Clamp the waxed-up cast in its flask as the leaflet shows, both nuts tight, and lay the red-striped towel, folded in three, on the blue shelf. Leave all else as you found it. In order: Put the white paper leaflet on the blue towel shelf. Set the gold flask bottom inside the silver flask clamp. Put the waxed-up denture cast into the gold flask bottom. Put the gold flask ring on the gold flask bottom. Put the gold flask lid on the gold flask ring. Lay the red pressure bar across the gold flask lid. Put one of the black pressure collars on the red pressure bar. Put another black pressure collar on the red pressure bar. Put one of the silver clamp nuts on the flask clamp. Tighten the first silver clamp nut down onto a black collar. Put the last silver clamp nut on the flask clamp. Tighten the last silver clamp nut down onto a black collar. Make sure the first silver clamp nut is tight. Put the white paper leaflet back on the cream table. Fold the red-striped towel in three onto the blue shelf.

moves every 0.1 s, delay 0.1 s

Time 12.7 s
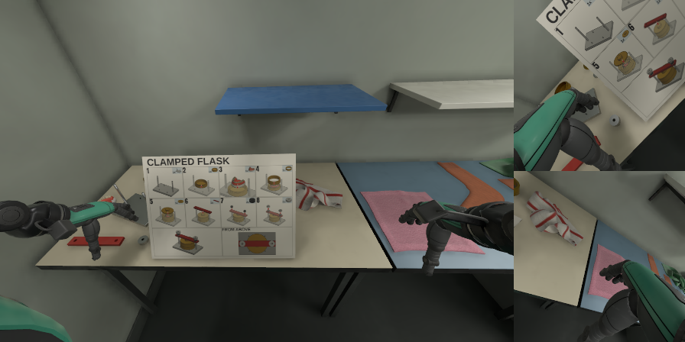C537 R585591307501600499526500596096t515488623i521606624m504606625r487607622l472604602e593598222 L405604324500600500474500403096t515512623i521394624m504394625r487393622l472396602e401589225 E515530

hold
R500498500 L500498500
R500493500e501493499 L500493500e500495500
R500487500e501486498 L500487500e500489500
R500481499e500480496 L500482499e500483499
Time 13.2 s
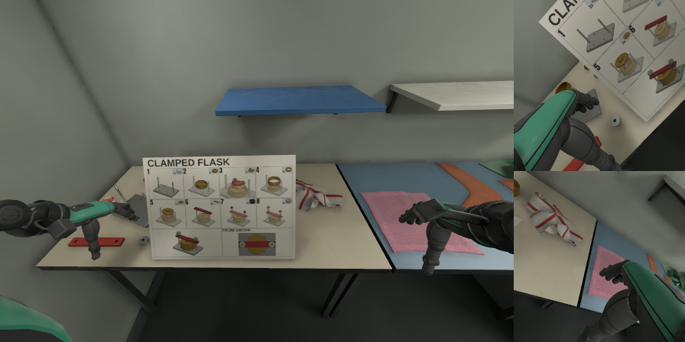C537 R585590307501600499526500596096t515488623i521606624m504606625r487607622l472604602e593599223 L406603324500600500474500403096t515512623i521394624m504394625r487393622l472396602e401590225 E515530

R500479499e500477496 L500479499e499480499
R500474499501500500500e500474498 L500474500501500500500e498478500
R500472500e501474500 L500473500e497477501
R500476500500500500500e500476500 L500476500e498478501
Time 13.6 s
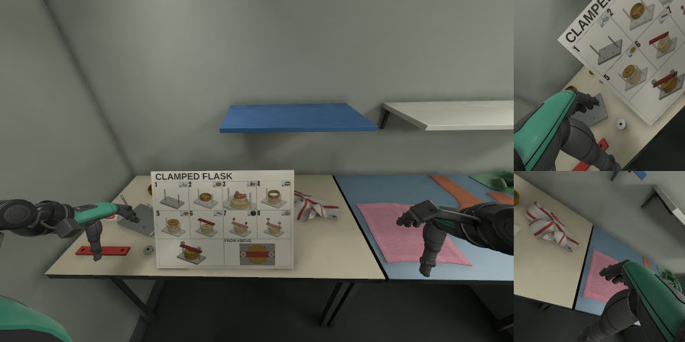C535 R586590311501600500526499596096t515488623i521606624m504606625r487607622l472604602e594599226 L407603328500600501474501404096t515512623i521394624m504394625r487393622l472396602e401592230 E515530

R500479500e500477499 L500479500e498479501
R500481500e499478497 L500481500e499480500
R500480500e499477498 L500480500e499480500
R500480500e499477497 L500480500e500479500
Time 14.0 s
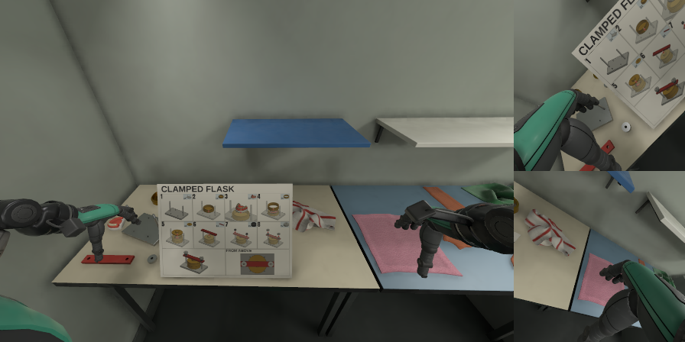C533 R587590313501600500527500596096t515488623i521606624m504606625r487607622l472604602e595598229 L408604331500600500474500404096t515512623i521394624m504394625r487393622l472396602e401591233 E515530

R500480500e499477497 L500479500e499479500
R500479500e500477498 L500478500e499479501
R500480500e500478498 L500480500e499479500
R500480500e500478499 L500480500e499479500
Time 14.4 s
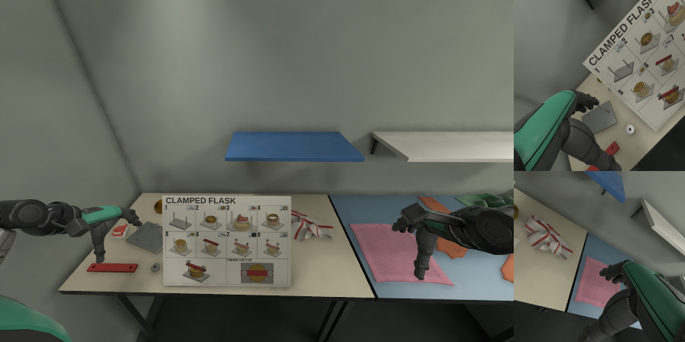C532 R587591316501600500527500596096t515488623i521606624m504606625r487607622l472604602e596599231 L408604334500600501474501404096t515512623i521394624m504394625r487393622l472396602e401593236 E515530

R500481500e499479498 L500481500e500480500
R500481500e499478498 L500481500e500480500
R500481500e499478498 L500481500499500500500e500479500
R500480500e500477499 L500480500e500479500
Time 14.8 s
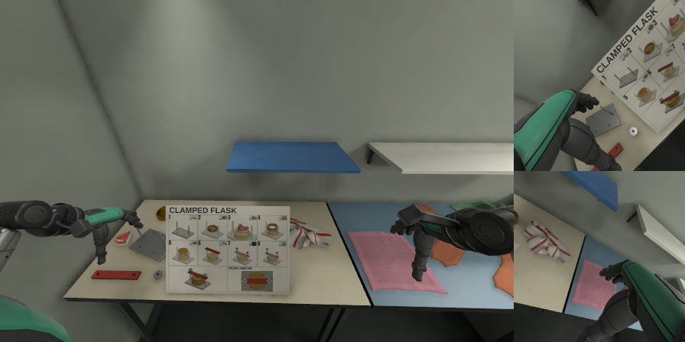C531 R588592318501600500527500596096t515488623i521606624m504606625r487607622l472604602e596599232 L409606336500600500474500404096t515512623i521394624m504394625r487393622l472396602e402594237 E515530

R500479500e500477499 L500479500e500479500
R500480500e500478499 L500479500e500479499
R500481500e500478499 L500480500e500479499
R500483500499500500500e500479498 L500483500e501480498
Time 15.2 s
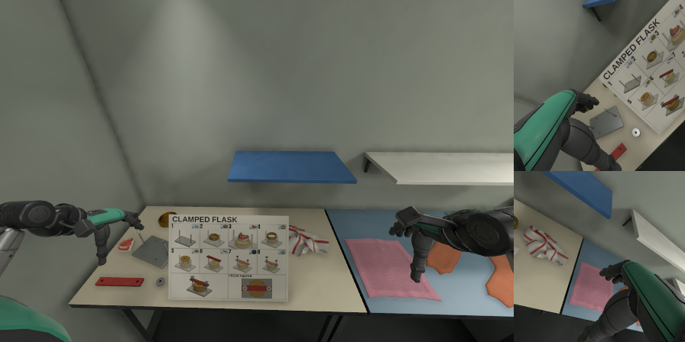C530 R588593319501600500527500596096t515488623i521606624m504606625r487607622l472604602e596599232 L409606337500600500474500404096t515512623i521394624m504394625r487393622l472396602e402594239 E515530

R500487500e500480496 L500487500e502482497
R500492500e500487496 L500492500e502488498
hold
hold
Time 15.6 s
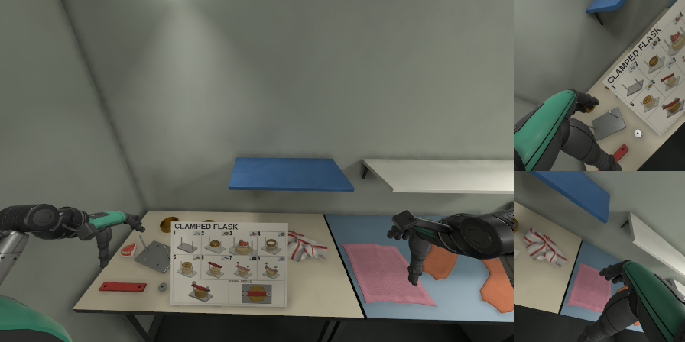C530 R588595320501600499527501596096t515488623i521606624m504606625r487607622l472604602e597598231 L409609337500600500473500404096t515512623i521394624m504394625r487393622l472396602e403594239 E515530

hold
hold
hold
B502500502
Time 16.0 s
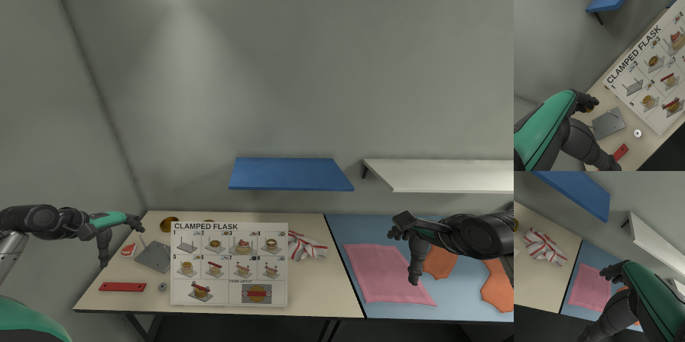C530 R588595319501600499527501596096t515488623i521606624m504606625r487607622l472604602e597598231 L409608337500600500474500404096t515512623i521394624m504394625r487393622l472396602e403594238 E515530

B508500510
B517499523
B526499535
B533499544
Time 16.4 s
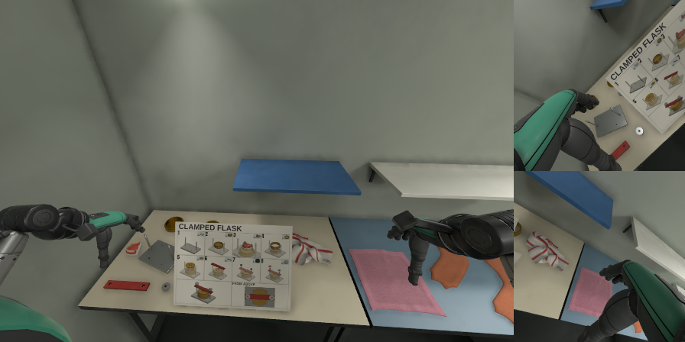C530 R588595320501600500527500596096t515488623i521606624m504606625r487607622l472604602e597598231 L409608338500600500474500404096t515512623i521394624m504394625r487393622l472396602e403594240 E515530

B538499548
B538499548
B534499544
B527499537
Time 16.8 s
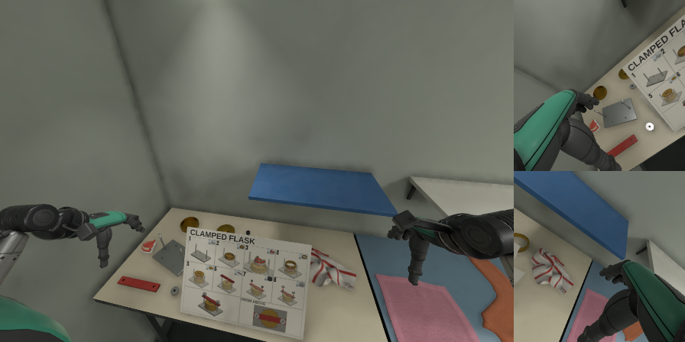C530 R588595319501600499527501596096t515488623i521606624m504606625r487607622l472604602e595598227 L409608337500600499474499404096t515512623i521394624m504394625r487393622l472396602e401594237 E515530

B518499525
B508500511
hold
hold
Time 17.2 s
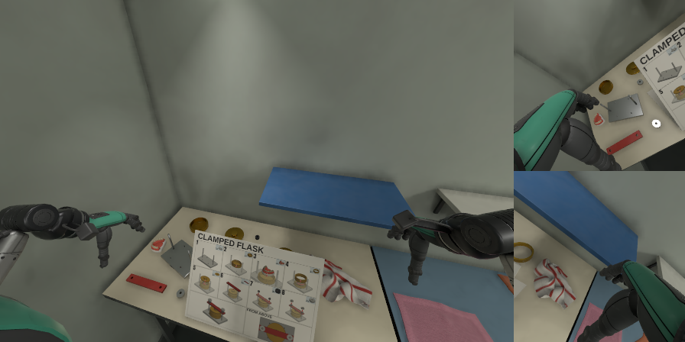C530 R588595319501600499527501596096t515488623i521606624m504606625r487607622l472604602e596598230 L409608337500600499474499404096t515512623i521394624m504394625r487393622l472396602e402594237 E515530

hold
hold
hold
hold
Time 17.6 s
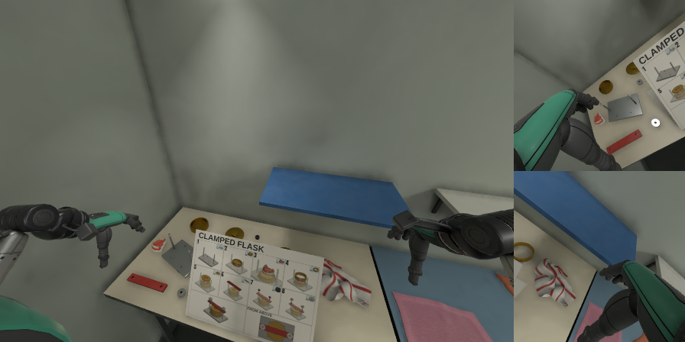C530 R588595320501600499527501596096t515488623i521606624m504606625r487607622l472604602e597598232 L409608337500600500474500404096t515512623i521394624m504394625r487393622l472396602e403594239 E515530

hold
R500499499
hold
hold
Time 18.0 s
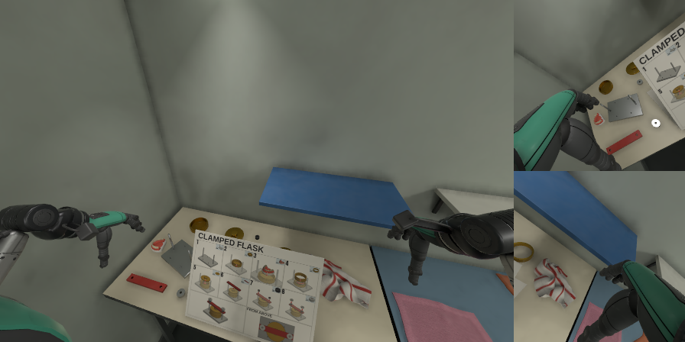C530 R588595320501600499527501596096t515488623i521606624m504606625r487607622l472604602e597598232 L409608337500600500474500404096t515512623i521394624m504394625r487393622l472396602e403594239 E515530

E500507
E502530
E504561
E506589
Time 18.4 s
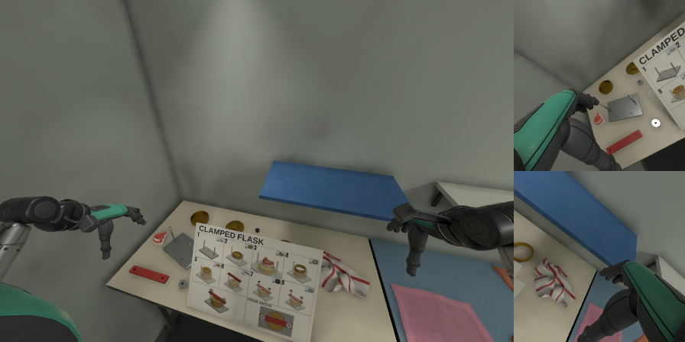C534 R589594320501600499527501596096t515488623i521606624m504606625r487607622l472604602e597597232 L410607338500600500473500404096t515512623i521394624m504394625r487393622l472396602e403592239 E516534

E506601
E505591
E504562
R500500500
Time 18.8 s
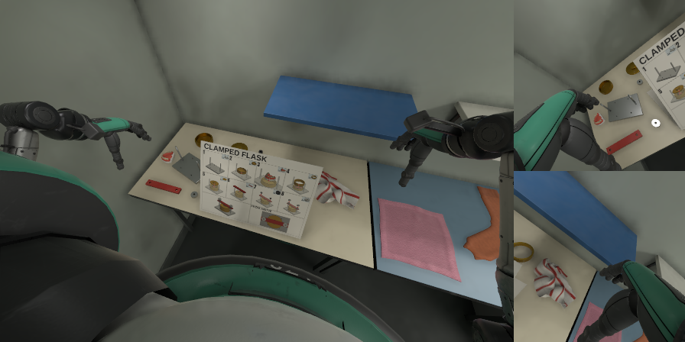C556 R591587323501600499529501596096t515488623i521606624m504606625r487607622l472604602e597590234 L412600345500600500471500404096t515512623i521394624m504394625r487393622l472396602e403585246 E517556

hold
hold
hold
hold
hold
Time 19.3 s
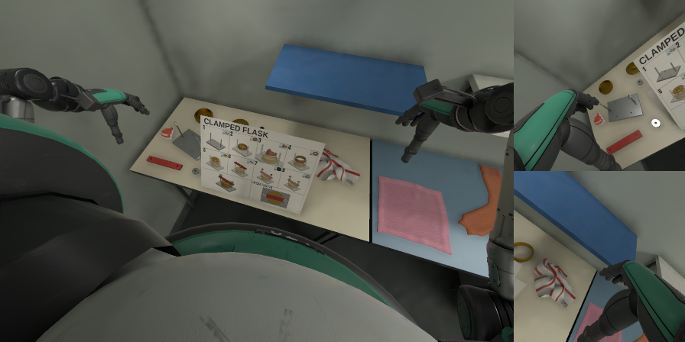C560 R591586323501600499530501596096t515488623i521606624m504606625r487607622l472604602e597588235 L413599347500600500471500404096t515512623i521394624m504394625r487393622l472396602e403584248 E517560

hold
Re511493497
Re522485493
Re527480491
Re527478491
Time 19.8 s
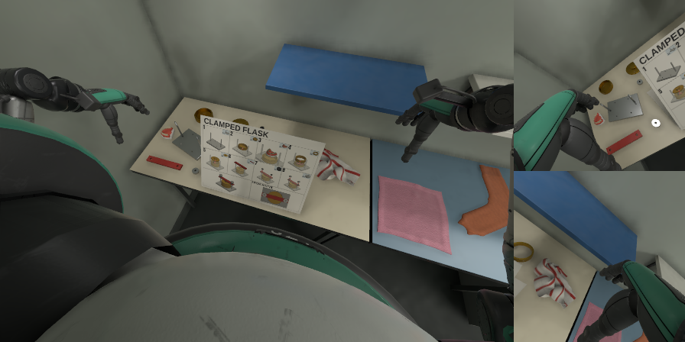C560 R591586323501600499530501596096t515488623i521606624m504606625r487607622l472604602e601586234 L413599347500600500471500404096t515512623i521394624m504394625r487393622l472396602e403584248 E517560

Re525476492
Re518482494
hold
hold
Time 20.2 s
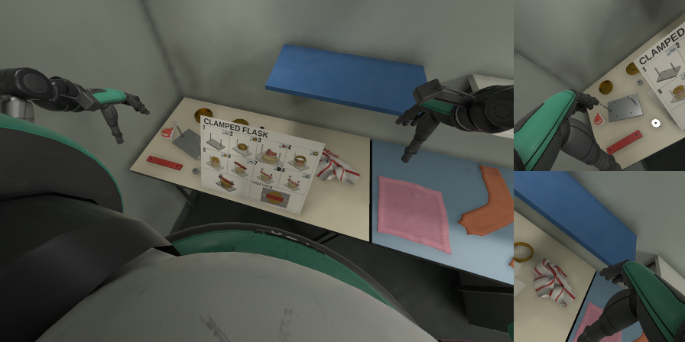C560 R591586323501600499530501596096t515488623i521606624m504606625r487607622l472604602e611577231 L413599347500600500471500404096t515512623i521394624m504394625r487393622l472396602e403584248 E517560

hold
R499501500500501502500 L501501501499500499500r500501500
R496507501501503509500t500506501i500494501m500494500r500494500l500496502 L505505505495497492500t500494501i500506501m500506500r500506500l500504502
R491515503502506517500t500511501i500489501m500488500r500488500l500491504 L511510510490495483500t500489501i500511501m500512500r500512500l500509504
R486525506504511528500t500511501i500488501m500488500r500488500 L517516516484492474500t500489501i500512501m500512500r500512500l500508504
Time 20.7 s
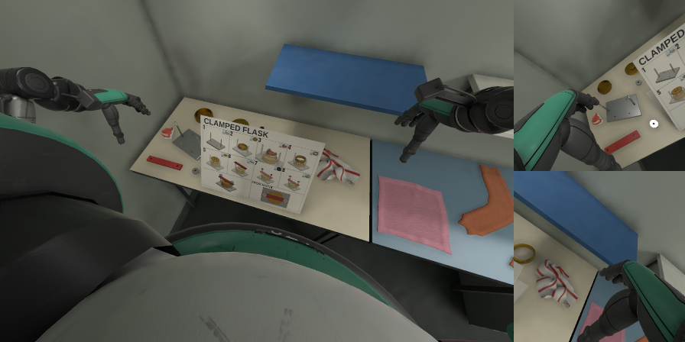C560 R590587324495600500531502595096t515489623i521604625m504605625r487605622l472603603e610578230 L414600347505600497472498404096t515511623i521396625m504395625r487395622l472397603e403584250 E517560

R481533507505514536500t500512500i500488500m500488500r500488500 L521522520480489468500t500488500i500512500m500512500r500512500
R479538507505515540500t500505501i500498500m500499500r500494500l501495502 L523525522478488465500t500496501i500502500m500501500r500506500l500505502
R478539506505515540500t500518500i500492500m500496500r500494500l501494503 L524526521478488464500t500482500i500508500m500504500r500505500l501507503
R478539505505516540500t500504500i500497500m500496500r500497500l500494503 L524527520478488464500t500496500i500503500m500504500r500503500
